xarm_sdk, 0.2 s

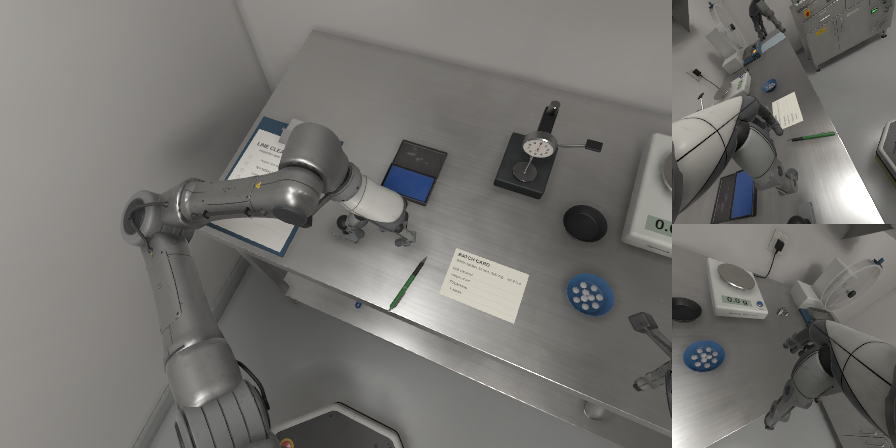R 686 103 170, 0 0 -100, 100 0 0, 104, tips 9 -10 133, 25 112 135, 7 113 135, -11 113 131. L 376 453 128, -6 -5 -100, -83 56 3, 37, tips 13 -13 129, 17 -85 127, 6 -47 81, -11 -44 71. Camera 292 185 844, 2 42 -91, 93 -34 -13
right.set_servo_cartesian([686.4, 103.1, 170.4, -179.9, 0.1, 90.1])
right.set_gripper_position(850)
right.move_thumb(8.8, -9.9, 133.1)
right.move_index(24.9, 112.2, 134.9)
right.move_middle(6.5, 112.7, 135.4)
right.move_ring(-11.4, 113.1, 131.4)
left.set_servo_cartesian([376.0, 453.3, 128.1, 178.5, -4.4, -123.8])
left.set_gripper_position(305)
left.move_thumb(12.8, -12.6, 129.5)
left.move_index(16.7, -85.2, 127.2)
left.move_middle(6.5, -46.8, 80.7)
left.move_ring(-10.9, -43.5, 71.4)

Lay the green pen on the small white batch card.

right.set_servo_cartesian([686.3, 103.2, 170.4, -179.9, 0.1, 90.1])
left.set_servo_cartesian([397.3, 413.7, 115.0, 179.3, -6.9, -133.4])
left.set_gripper_position(202)
left.move_thumb(14.8, -22.6, 122.5)
left.move_index(16.7, -75.2, 124.2)
left.move_middle(6.3, -46.2, 81.0)
left.move_ring(-10.9, -43.5, 71.3)
